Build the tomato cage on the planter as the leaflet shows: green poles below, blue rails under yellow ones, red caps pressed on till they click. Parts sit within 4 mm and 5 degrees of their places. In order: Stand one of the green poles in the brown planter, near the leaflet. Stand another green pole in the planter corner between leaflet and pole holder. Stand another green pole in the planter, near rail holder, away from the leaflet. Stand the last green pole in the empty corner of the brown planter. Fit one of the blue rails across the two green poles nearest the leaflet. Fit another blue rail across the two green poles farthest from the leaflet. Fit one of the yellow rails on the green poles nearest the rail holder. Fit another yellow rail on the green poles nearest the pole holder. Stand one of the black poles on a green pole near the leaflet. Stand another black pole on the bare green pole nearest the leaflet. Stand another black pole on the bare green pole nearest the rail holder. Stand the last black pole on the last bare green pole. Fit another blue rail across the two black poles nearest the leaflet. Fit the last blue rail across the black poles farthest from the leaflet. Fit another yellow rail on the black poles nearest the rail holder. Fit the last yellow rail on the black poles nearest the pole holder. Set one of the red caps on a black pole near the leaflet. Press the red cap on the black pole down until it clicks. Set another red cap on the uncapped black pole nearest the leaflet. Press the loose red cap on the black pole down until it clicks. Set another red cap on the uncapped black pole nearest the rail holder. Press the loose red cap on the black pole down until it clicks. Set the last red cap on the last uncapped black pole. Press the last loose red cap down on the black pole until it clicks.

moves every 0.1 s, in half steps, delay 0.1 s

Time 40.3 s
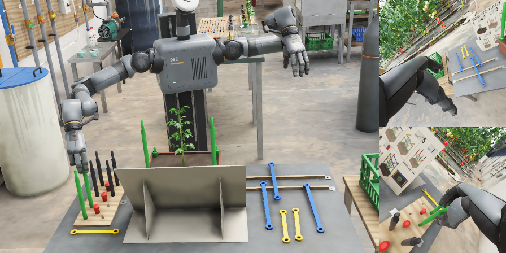C524 R389680583502600493520493402028t517525624i526569625m506569624r487541567e369642698 L595625658500600500478499598096t517513622i529394623m506393625r482393621e613620758

Rt500504500i500495500m500495500
Rt500504500i500495500m500495500
Rt500504500i500495500m500495500
Rt500504500i500495500m500495500
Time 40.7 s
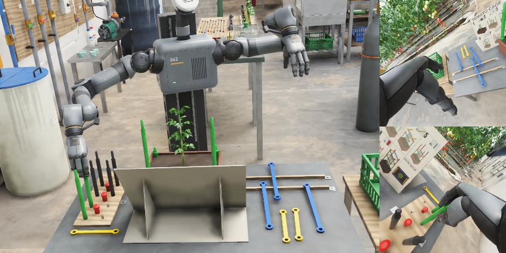C524 R389683583502600494520493402015t517531624i525563625m506562624r487541567e369643698 L595625657500600500478499598096t517513622i529394623m506393625r482393621e613620758

R500500500t500505500i500495500m500495500
Rt500499500i500495500m500501500
Rt500502499i500499499m500499499
Rt501514496i500495498m500493497r500500499
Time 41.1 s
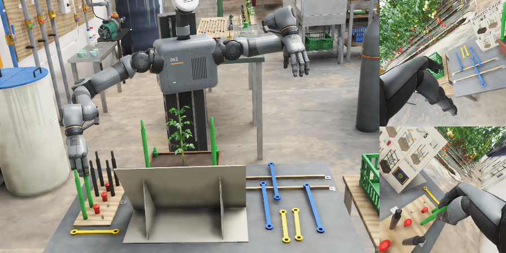C524 R389683583502600493520493402010t517532624i524558625m506559625r487541567e369643698 L595625657500600500478499598096t517513622i529394623m506393625r482393621e613620758

R500500500t503526490i499490496m500488495r500500497
R500490500
R500478500i499489496m500488495r500500497
R500466500i499488495m500488494r500500497
